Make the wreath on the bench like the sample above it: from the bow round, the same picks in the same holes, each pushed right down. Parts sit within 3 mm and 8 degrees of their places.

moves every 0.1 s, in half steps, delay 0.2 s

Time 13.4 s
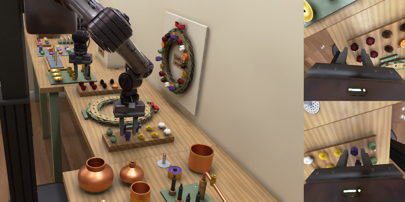C523 R493655518500600499403500477036e481544457 L422648650500600500600500493039e375532691

R498508500
R498504498
hold
hold
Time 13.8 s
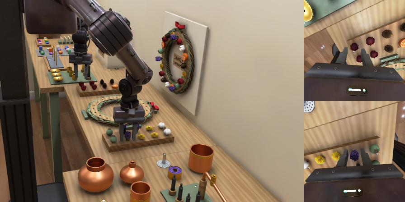C523 R492659518500600500403500477031e481545458 L422648650500600500600500493039e376532691

hold
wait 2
R498480500
R498458500
R500432500500502500500
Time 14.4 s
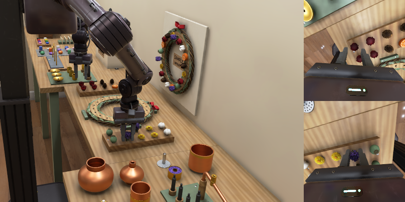C523 R492658518500600500403500477023e480544457 L422648650500600500600500493039e376533691

R500416510498504500500
R506436542498506500500
R514466577500508500500e550532550
R520486597500508500500
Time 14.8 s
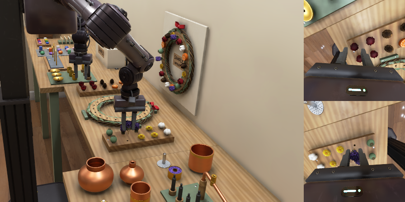C523 R493643520500600500402500479023e481540456 L422648650501600500600500493039e376533691

R521496601500508500500
R517500601500508500500
R515498599500508500500e556524597
R515498599500508500500e561498603
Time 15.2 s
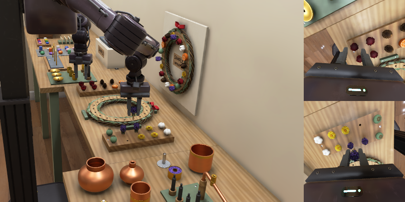C523 R498641541500600500401500485023e494551474 L422648650500600500600500493039e376533691

R519498599500508500500e557484607
R519498599500508500500e547478608
R519498599500508500500e537474608
R520500597500508500500e523482605
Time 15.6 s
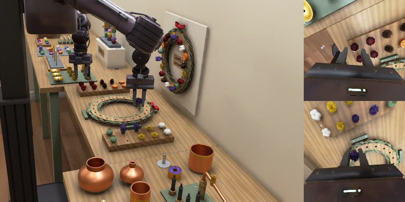C523 R502641564500600500400500491023e506548498 L422648650500600500600500493039e375532691

R520498597502508498500e509494601
R518498597502508498500
R516502593502508500500
R513524571500508500500
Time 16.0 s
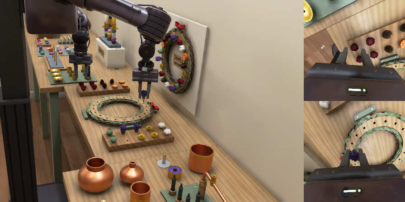C523 R507641587500600500400500498023e509546520 L422648650500600500600500493039e375532691

R508546542500508500500
R503546516502506498500
R502532502502504498500
R498518496
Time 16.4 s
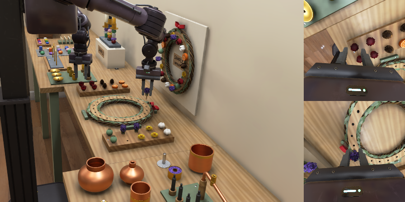C523 R509648601500600499400500504023e505551533 L422648651500600500600500493039e375532691

hold
R498498498
hold
hold
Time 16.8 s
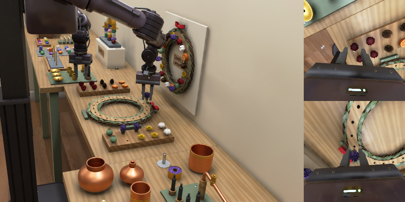C523 R509651601500600500400500505023e504552533 L422648650501600500600500493039e375532691

hold
hold
R500498496
hold
R498498496
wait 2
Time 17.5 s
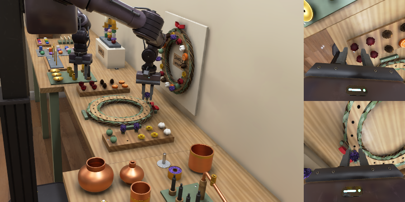C523 R510651601500600500400500505023e504552533 L422648650500600500600500493039e375532691

R498510496 L500516498
R498522494 L500534498
R498520496 L500540498
R500510498 L500536498
R500504498500484500500 L498526498
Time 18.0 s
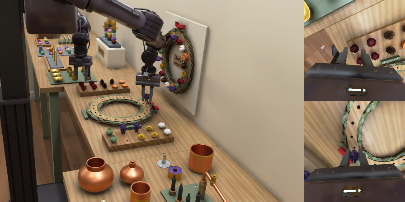C523 R509654600500600500400500505023e504553534 L422653650500600500600500493039e377536691

R498504498500468500500 L498514498500500500461
R498504498502464500500 L500506498
R500506496502464500500 L500504498
R500508496500462500500e501488514
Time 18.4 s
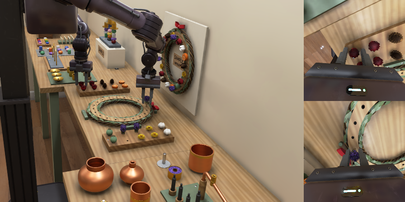C523 R509656600500600500401500489023e504553534 L422658650500600500600500493039e379539691

R500510496498462498500
R500508496500462498500
R500510496500466500500
R500508496500480500500
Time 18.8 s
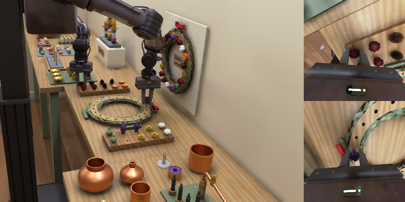C523 R509657600500600500408500461023e504550536 L422659650500600500600500493027e379539690

hold
hold
R500504496500500500500
hold
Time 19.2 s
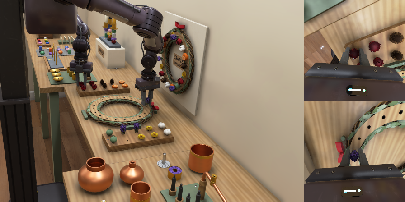C523 R509657600500600500414500449023e504550537 L422659650500600500600500493027e379539690

hold
L500498496
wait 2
R498508496
R498514496
R500518496
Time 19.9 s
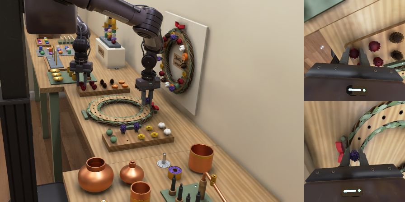C523 R509657600500600500414500449023e504550537 L422659650500600500600500493027e379540690

R500518496
R498516496
R498514496
R498516496
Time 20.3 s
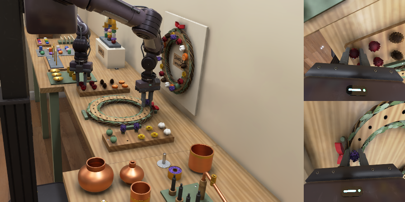C523 R510660600500600500414500449023e503551537 L422659650500600500600500493027e379540690

hold
hold
hold
R498508496500500500512 L500480498
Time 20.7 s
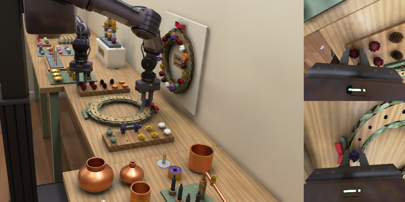C523 R510660600500600500414500449024e503551538 L422659650500600500600500493027e379540690

R498502496 L500456498
R498500496 L502430496500502500500
L508416490500504500500
R498496496 L531436473500506500500
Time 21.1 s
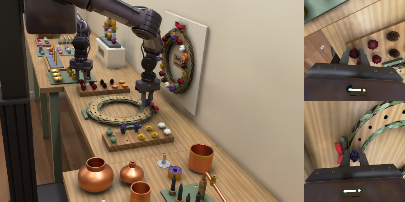C523 R510660600500600500414500449035e503551537 L422652650500600500600500492027e376534691

R498496496 L560466455500506500500
L581488444502506502500e596576502
R500496498 L587496442502506502500e612574493
R500478498 L585498442502506500500
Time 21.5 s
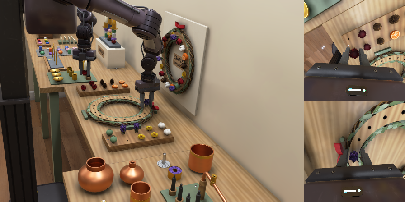C523 R509660600500600500414500449036e503551537 L432640643501600499599499488027e387542691

R500458492 L581500440500508500500e607550475
R508448464500504500500 L581500438500508500500e617526473
R519450433500510500506 L581498440500506500500e624502468
R528466411500512500500 L583498440500506500500e622486462
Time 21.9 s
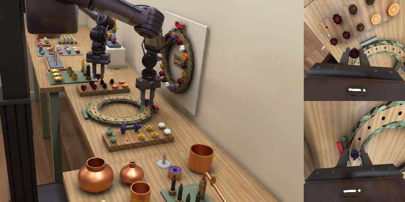C523 R510654599500600500414500450036e507547532 L451641631500600500598500482027e412552686

R531484399500514500500 L583498438500506500500e618472455
R531496397500514500500 L581498440500506498500e609468447
R531500397500514500500 L581498444500508498500e591478442
R531500397500514500500 L581498442500508500500e581484436
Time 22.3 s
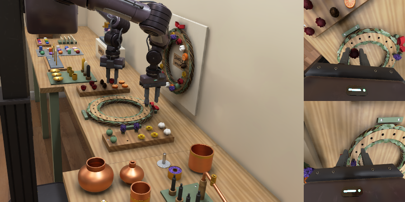C523 R517647579500600500409500459042e510542511 L470640617500600500598500478027e438547676

R531498397500514500500 L581498442500506500500e575484429
R531498397500514500500 L581498444500506498500e563490427
R531500399498514500500 L583498442498506498500e554496424
R528500409498514500500 L583498444498506498500
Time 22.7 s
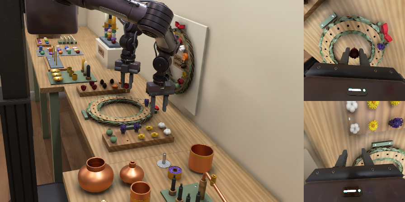C523 R524648556500600501405501469042e507539492 L489641605500600500596501473027e455544661

R524498423500514500500 L576504447500506498500
R517498445500512500500 L556526461500508500500
R510498466500510500500 L535546476500508500500
R503498486 L514544493500504498500
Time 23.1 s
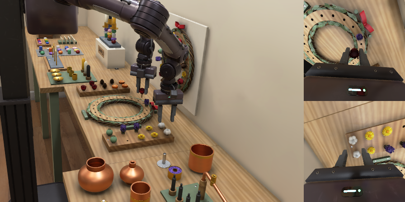C523 R530648537500600500402500479042e503537480 L507642592500600500595500468027e464545643

L502532500500504498500
L498516502
hold
L496500502
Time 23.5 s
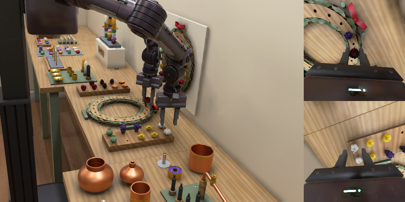C523 R531648534500600501402500483042e502537479 L511650590500600500593500464027e464548637

hold
R498498500
hold
L496498504
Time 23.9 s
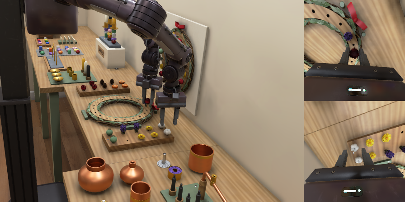C523 R531648534500600500402500482042e502537479 L511651590500600500593500464027e464549637

R496498504 L494498506
hold
hold
R498498502
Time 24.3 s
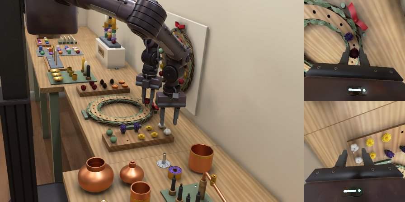C523 R531648534500600500402500482042e502537479 L510651591500600500593500464027e464549638

hold
R498502500 L496502502
R498520500e507504516 L498512504
R498534500 L498520506e494518492
R498538502 L498516504e494516494
R496536502 L498510502500494500500
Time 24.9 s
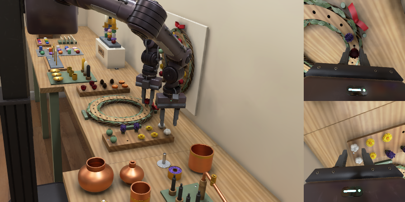C523 R531651534500600500402500482042e503538481 L510653591500600500593500464027e463550637

R498522502 L498504500500480500500
R498512502500500500460 L496504500500468498500
R498504500500500500460 L496506502500464498500
R496502502500500500460 L496508502498462500500
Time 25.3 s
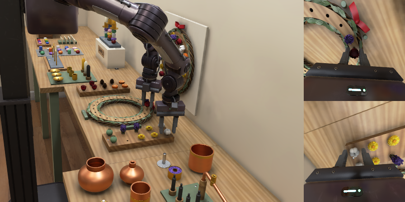C523 R532658534500600500402500482042e503541483 L510655591500600500597500474027e462553637

L498514500498462500500
R500500500500500500467 L498516500500462500500
L498520500500462500500
L498522500500466500500
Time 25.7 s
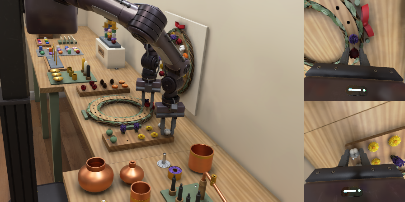C523 R531658534500600500402500482029e503541484 L510656591500600500600500502027e461556637

L498522500500480500500
L498520500
L498520500
L498518500
